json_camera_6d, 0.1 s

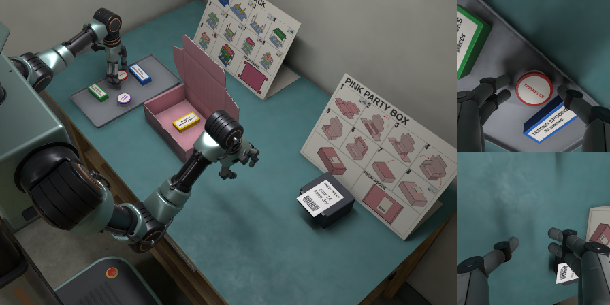R 34 42 1320, 19 42 89, 74 -65 14, 40, tips 0 -29 145, 12 28 146, -12 28 146. L -401 -289 1753, 0 62 78, 22 -76 61, 66, tips 0 42 145, 12 -41 147, -12 -41 147. Base. Camera 1231, 0 -62 -79
{"right": {"position": [0.034, 0.042, 1.320], "rotation": [-0.640, -0.633, 0.435, 0.743, -0.654, 0.143], "gripper": 0.040, "thumb": [0.000, -0.029, 0.145], "index": [0.012, 0.028, 0.146], "middle": [-0.012, 0.028, 0.146]}, "left": {"position": [-0.401, -0.289, 1.753], "rotation": [-0.975, -0.171, 0.139, 0.220, -0.765, 0.606], "gripper": 0.066, "thumb": [0.000, 0.042, 0.145], "index": [0.012, -0.041, 0.147], "middle": [-0.012, -0.041, 0.147]}, "base": [0.000, 0.000, 0.000]}

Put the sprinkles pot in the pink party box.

{"right": {"position": [0.034, 0.043, 1.320], "rotation": [-0.640, -0.633, 0.435, 0.743, -0.654, 0.143], "gripper": 0.040, "thumb": [0.000, -0.029, 0.145], "index": [0.012, 0.028, 0.146], "middle": [-0.012, 0.028, 0.146]}, "left": {"position": [-0.401, -0.281, 1.761], "rotation": [-0.975, -0.171, 0.139, 0.220, -0.766, 0.604], "gripper": 0.066, "thumb": [0.000, 0.042, 0.145], "index": [0.012, -0.041, 0.147], "middle": [-0.012, -0.041, 0.147]}, "base": [0.000, 0.000, 0.000]}
